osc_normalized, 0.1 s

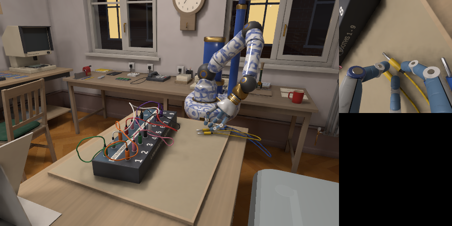R 432 98 44, 24 -57 -79, -30 73 -62, 24, tips 0 -21 147, 17 10 147, -17 10 147. Base. Camera 1405 236 478, -88 -31 -36, -33 94 1

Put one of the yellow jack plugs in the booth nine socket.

[0.018, -0.032, -0.011, 0.000, 0.000, 0.000, 0.66, 0.000, 0.000, 0.000, 0.000, 0.000, 0.000, 0.000, 0.000, 0.000, 0.000, 0.000, 0.000]
